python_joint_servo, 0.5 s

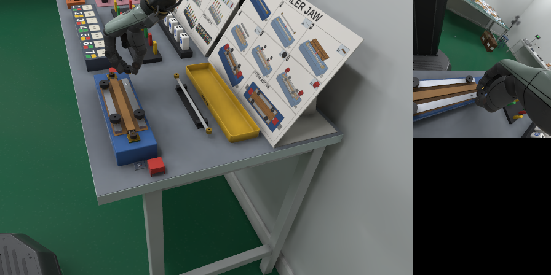R joints 5 41 39 27 -106 -132, 613 29 904, 0 0 -100, -63 78 0, 14, tips 19 40 148, 30 71 149, 8 75 150, -13 52 67. Torso joints 791. Base. Camera 375 -690 1361, 42 60 -68, 86 -51 7
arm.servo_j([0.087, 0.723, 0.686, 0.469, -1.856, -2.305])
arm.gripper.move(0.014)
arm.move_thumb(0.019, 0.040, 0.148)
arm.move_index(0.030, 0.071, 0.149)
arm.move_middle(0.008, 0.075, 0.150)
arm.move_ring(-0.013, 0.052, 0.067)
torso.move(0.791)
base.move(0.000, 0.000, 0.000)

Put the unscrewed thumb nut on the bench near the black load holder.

arm.servo_j([0.109, 0.625, 0.871, 0.628, -1.638, -1.789])
arm.gripper.move(0.000)
arm.move_thumb(0.023, 0.071, 0.134)
arm.move_index(0.028, 0.058, 0.144)
arm.move_middle(0.007, 0.057, 0.141)
